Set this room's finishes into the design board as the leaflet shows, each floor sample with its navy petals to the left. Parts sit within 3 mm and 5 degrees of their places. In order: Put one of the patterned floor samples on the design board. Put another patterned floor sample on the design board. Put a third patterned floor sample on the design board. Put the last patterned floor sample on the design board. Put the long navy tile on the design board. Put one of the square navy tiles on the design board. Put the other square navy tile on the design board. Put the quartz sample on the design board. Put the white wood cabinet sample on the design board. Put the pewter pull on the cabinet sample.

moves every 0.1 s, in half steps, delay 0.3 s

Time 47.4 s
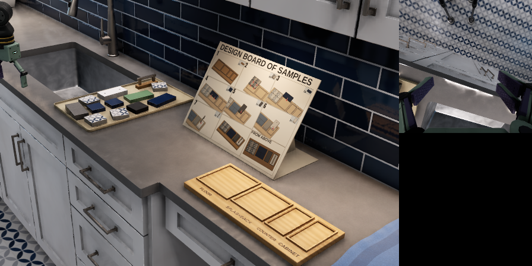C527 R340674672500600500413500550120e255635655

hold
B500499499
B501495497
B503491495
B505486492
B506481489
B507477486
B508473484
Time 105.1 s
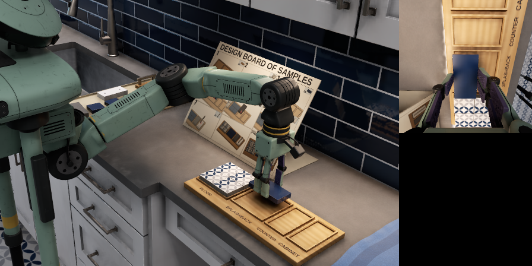C527 R550677522500600501423500437049e489637585

R500500500500502500500
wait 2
R500498500
hold
R500500500
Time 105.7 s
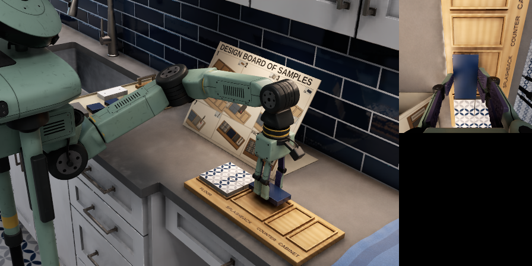C527 R550678522500600500422500437049e489637585

R500504500
R502506500
R500508500
R500508500
R500508500
R500510500
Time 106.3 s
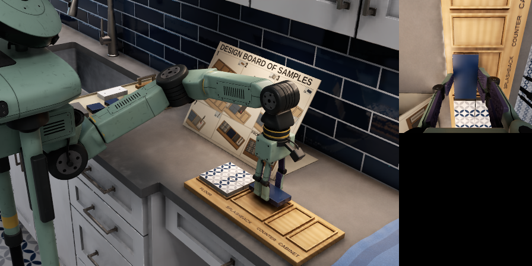C527 R551679522500600500422500437049e489637585

R500510500
R500508500
R500508500
hold
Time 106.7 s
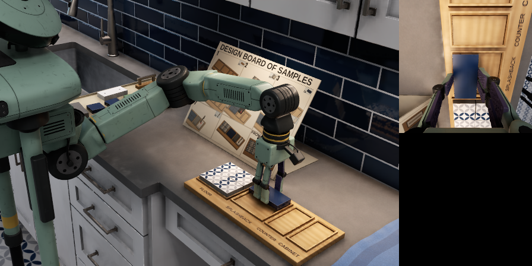C527 R551681522500600500422500437049e489638585

R500502500
hold
hold
R500500500500500500510
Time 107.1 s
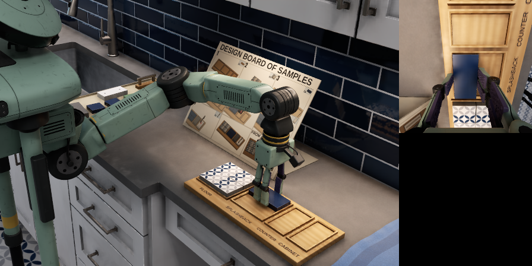C527 R551683522500600500422500437049e489639586

R500500500500500500509
hold
hold
hold
hold
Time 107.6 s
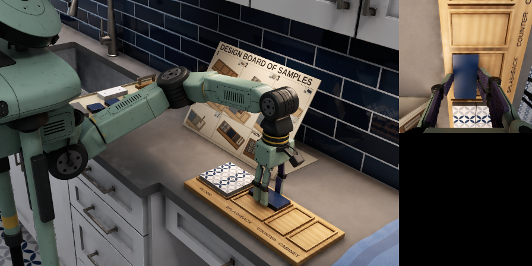C527 R551683522500600500422500437056e489639586

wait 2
R500484500
R497466503
R481448516
R463442537500498500506
R442452562500494500500
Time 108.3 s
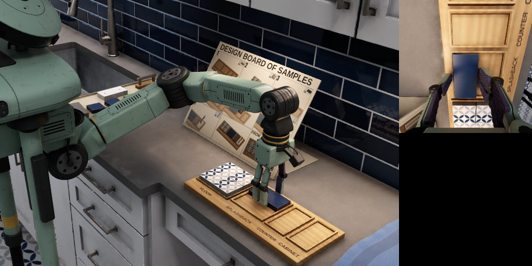C527 R551682522500600500422500437058e489639586

R421468581500490502500
R413482589500482502500
R411492591500476502500e415498588
R411498591500472502500e410504583
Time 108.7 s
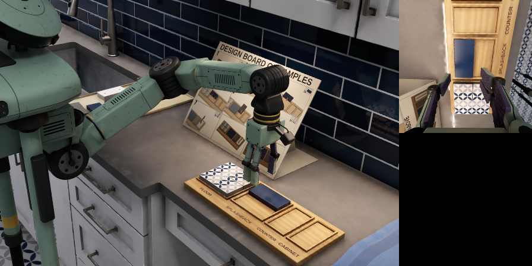C527 R543671530501600500423501436064e482633593

R410500593498468502500
R410500593498466502500
R410500593500466502500
R409500591500468502500
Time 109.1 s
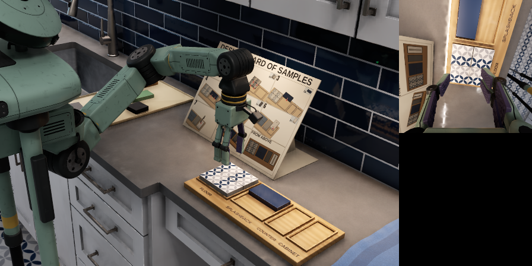C527 R524668549501600500435501424064e464632612

R411502589501468504500
R411502591501468504500
R408500594500468502500
R408500594500466502500e368518514
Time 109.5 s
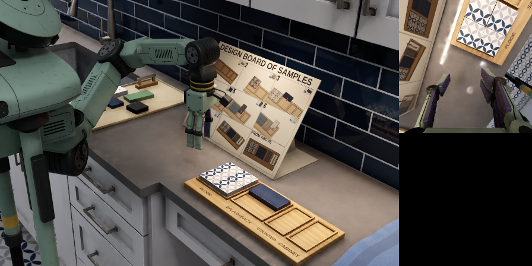C527 R504668569501600500455501411064e439633626

R408500594498466502500e360504496
R411500591498468502500e368508486
R411500591500468502500e368498467
R412502593500468502500e376496457
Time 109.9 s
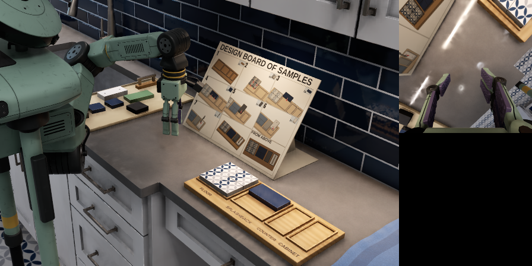C527 R485668589501600500478500402064e411638631

R408500594500466502500e379490444
R409500591500466502500e398498446
R410500593502466502500e414506451
R412500593502468502500e425494445
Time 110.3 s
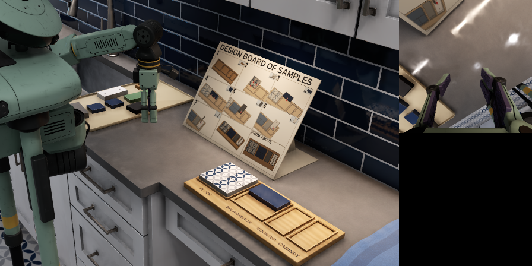C527 R466668608501600500502500400064e383638625

R411500589500470502500e437492446
R411500589500468500500
R411504591502468500500
R418506585502472502500e470490464
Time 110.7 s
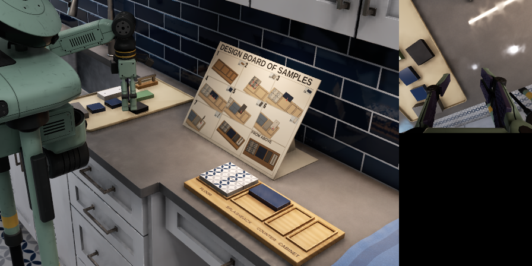C527 R446668628500600500526499404064e363638614

R425510578502474502500e478480466
R438512565502482502500e486494481
R453518549502490502500
R470520533
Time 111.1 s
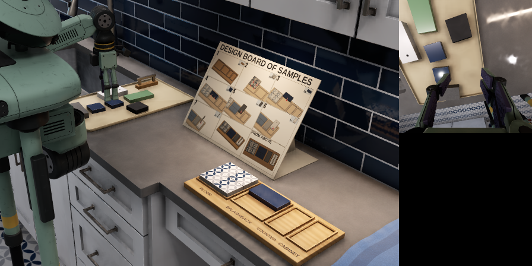C527 R427669647501600499547499412064e353639606

R485518518
R495512507
R498504502500500500500
R500500500
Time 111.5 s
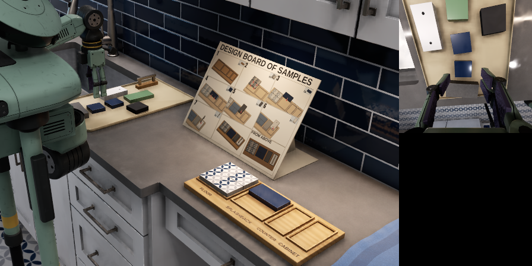C527 R417672658500600500556500417064e351639603

hold
hold
R502512500500500500492
R502526500
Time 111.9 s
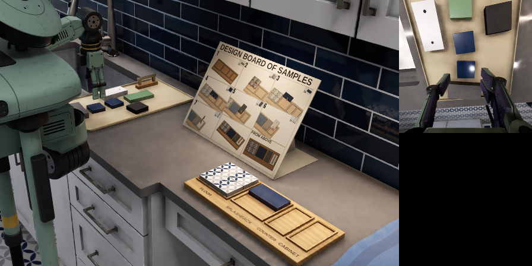C527 R416673659500600500556500417064e350640603

R502536502
R502540502
R500536500
R500528500
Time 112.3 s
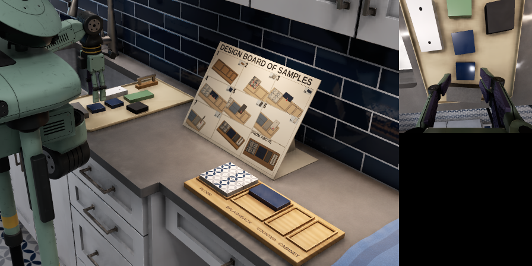C527 R416677659500600500556500417057e350642603

R500520500
R500514500
hold
R500502500
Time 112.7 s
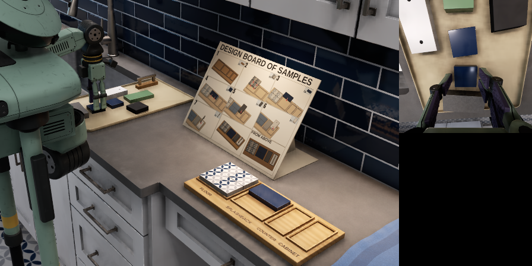C527 R416684659500600500556500417056e348645604

R500500500500500500486
hold
hold
hold
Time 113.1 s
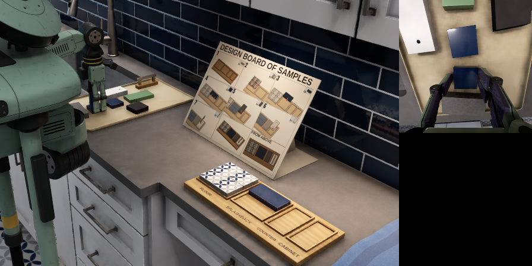C527 R416686659500600500556500417056e348646604

hold
hold
hold
R500500500500500500490
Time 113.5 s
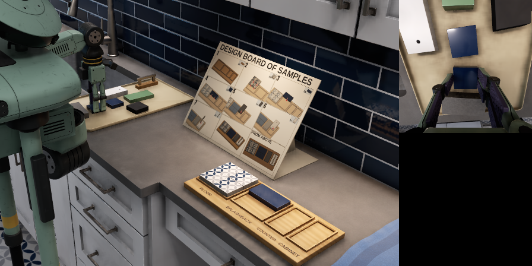C527 R416686659500600500556500417049e348646604

hold
hold
hold
hold
R500484500
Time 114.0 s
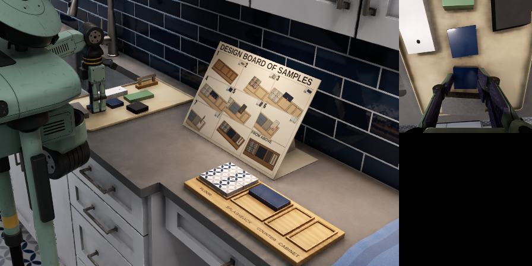C527 R416686659500600500556500417049e348646604

R502464498
R510442488
R523432473
R546440447
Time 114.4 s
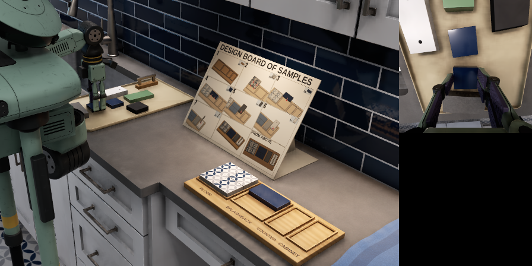C527 R416683659500600500556500417049e348646604

R567454424e520472506
R579472409500498500500e524486517
R582486404e527490523
R582496404e535492529
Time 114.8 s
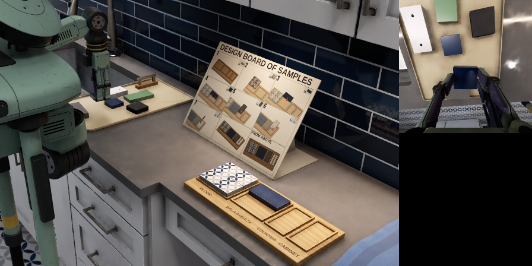C527 R423670650500600501556500417049e351638603

R585500402498498498500e543494538
R584502404e553500546
R582500406498498498500e567504553
R584500404e582502556
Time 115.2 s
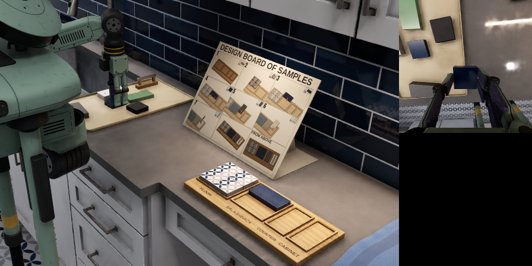C527 R441667630500600501557501418049e357635607

R584500404498498498500e588490548
R585502402e602486545
R584500404498498498500e602474529
R585500402498498498500e616476526
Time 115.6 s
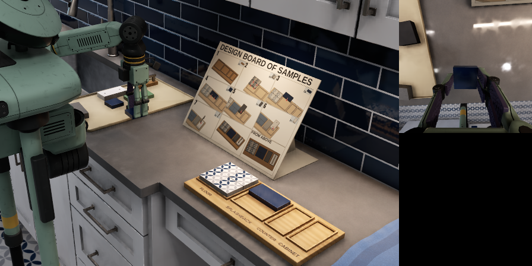C527 R459667609500600501558501418049e371634618

R584500404e631492527
R585500404500498498500e639494517
R584502406e640498504
R583500402500498498500e651508498
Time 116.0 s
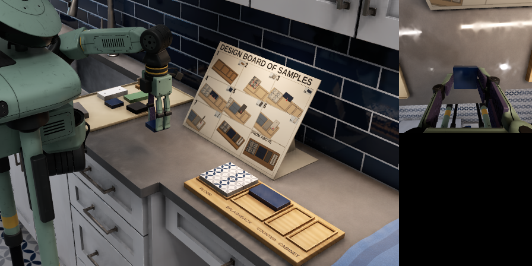C527 R477667589500600500559500419049e394629625

R583500402e648508482
R584500406498498498500e638508468
R584500404498496498500e631504453
R584500404e627512446
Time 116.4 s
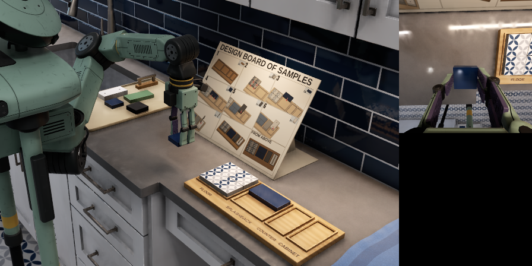C527 R495667568499600501560501420049e426629626

R584502406e613506435
R584504404500498498500e598494423
R582508406e589496419
R577514414499498496500e590522425
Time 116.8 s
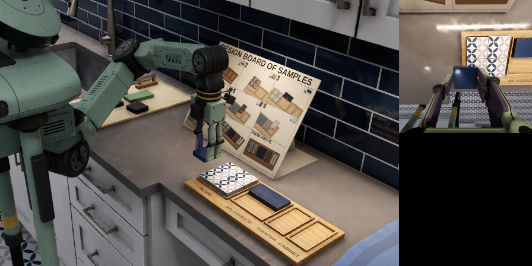C527 R512667547499600500561501421049e455630616

R568522426e576532436
R553532443
R538538459
R522534479
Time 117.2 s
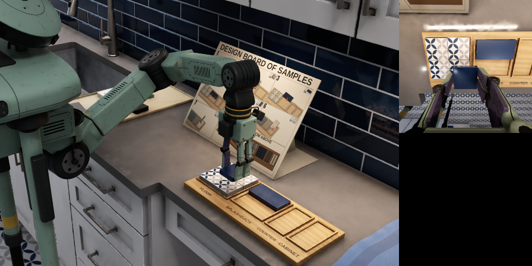C527 R529669527499600500563501422049e476631599

R512528491
R504514499
R500504502
R500500502
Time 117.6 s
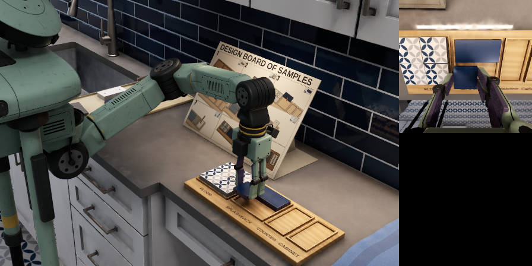C527 R536677520500600500563500422049e485635591

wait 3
R500502502
R500506502500498500500
R500508502
R500510500
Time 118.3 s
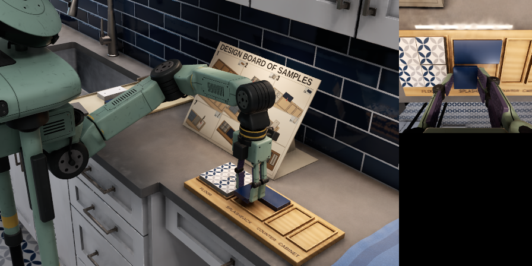C527 R536678520500600500563500422049e485636591

R500510500
R500510500
R500508500
R500508500
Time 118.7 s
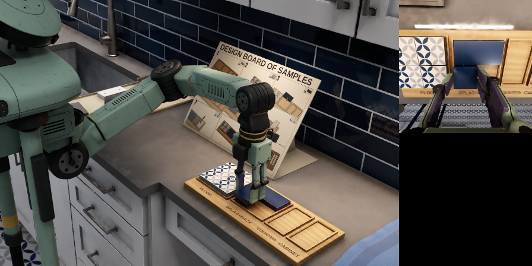C527 R537680520500600500563500423049e485637592

R500510500
R500508500
R500504500
hold
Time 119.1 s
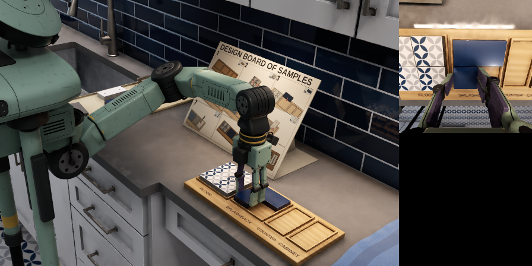C527 R537682520500600500563500423049e485637592

hold
R500502500500500500510
R500502500500500500506
hold
hold
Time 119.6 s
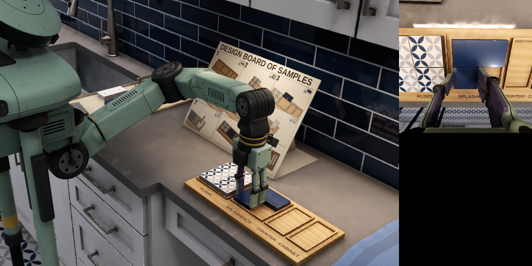C527 R537683520500600500563500423049e485638592

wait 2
R500482500
R497462503
R482446522
R467442546500502500509
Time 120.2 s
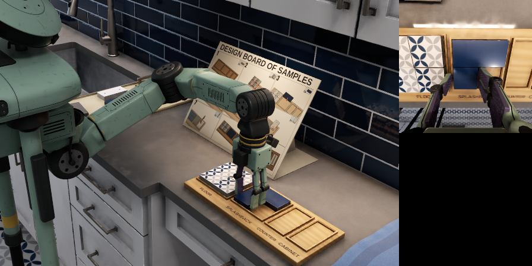C527 R537683520500600500563500423055e485638592

R449454575500506502500e449490558
R434470594500510502500e435502578
R428484604500518502500e425516588
R425492606500528502500e421526587
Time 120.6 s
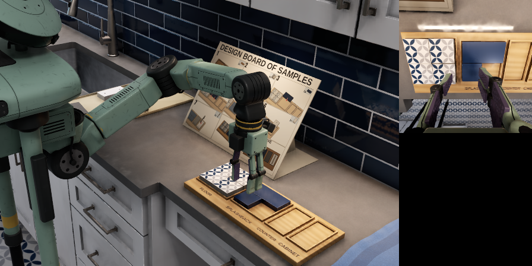C527 R533673525500600500563499422056e481633595

R421498609502534502500e416536584
R422500611502536502500e398520575
R425500606500536502500e376494562
R425500606500536502500e376498550
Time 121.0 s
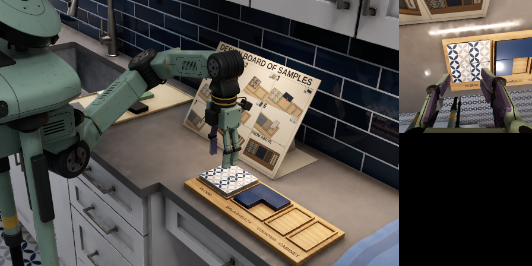C527 R518668546500600499552499415064e465636613

R425502606502536502500e374506540
R425502608500536502500e367504529
R425500606501536504500e362492514
R421500609501536504500e359488500
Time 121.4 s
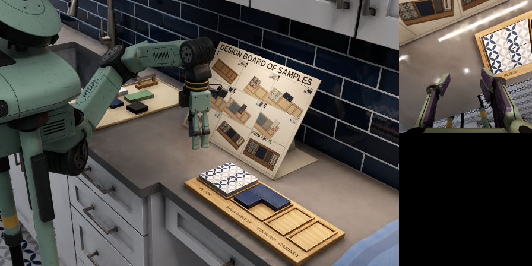C527 R501668569501600500527499404064e440639628

R421500609502536502500e363494489
R425500606502536500500e375502482
R423500609502536502500e386504476
R423500609500536502500e399500469
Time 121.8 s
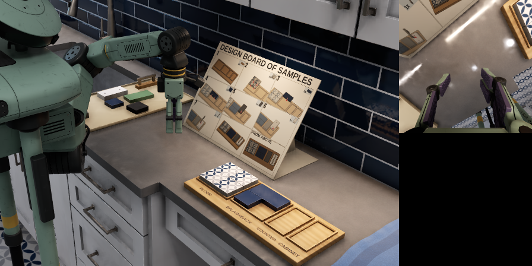C527 R485668593500600499501499400064e410638632

R423500609500536502500e408498465
R425500608502536502500e420492460
R424500611502536502500e431484458
R425500606502536502500e449500470
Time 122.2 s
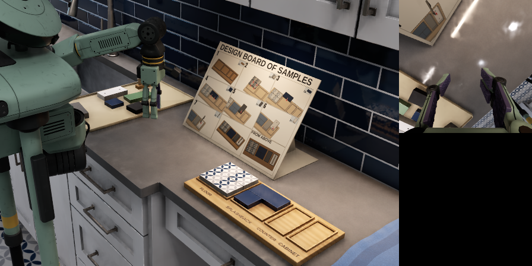C527 R468668616500600499474500404064e385639627

R423502609502536502500e458502474
R427504606500534500500e469504482
R430506601500532500500e478498484
R436510592502528502500e487496488
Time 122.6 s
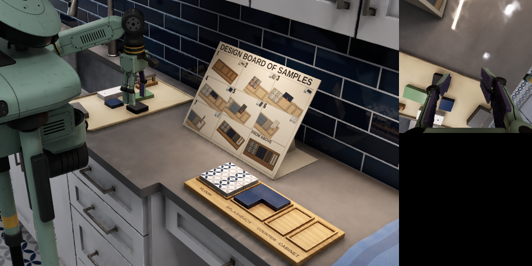C527 R452668639500600500449500414064e370639619

R449512575504520501500e493502495
R460516562502512502500
R476520540
R486522521
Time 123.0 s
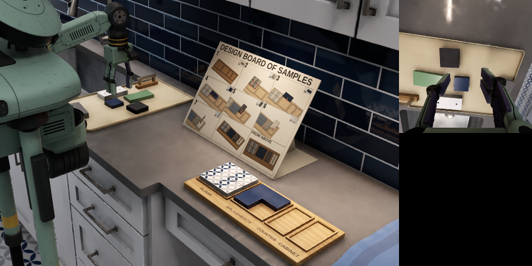C527 R437669660500600499430499429064e365639616

R496514509502500500500
hold
hold
hold
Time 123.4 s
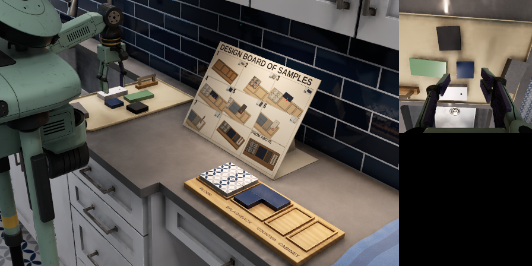C527 R430673669500600499426499433064e364641616

hold
R500512500
R502524500500502500500
R502534502
R502536500
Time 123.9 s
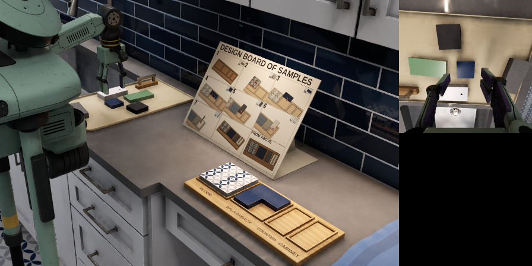C527 R430673670500600500426500433064e364642616

R500534500e491506496
R500528500e492498493
R500520500e496490493
R500512500e498486492
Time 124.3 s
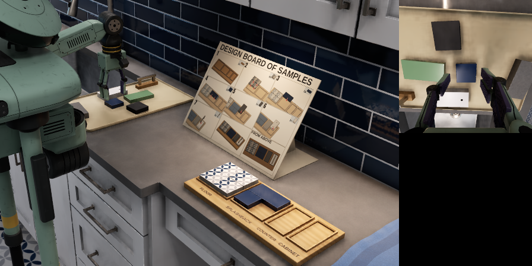C527 R431680670500600500425500433064e362645617

hold
R500500500
hold
R500502500500500500496
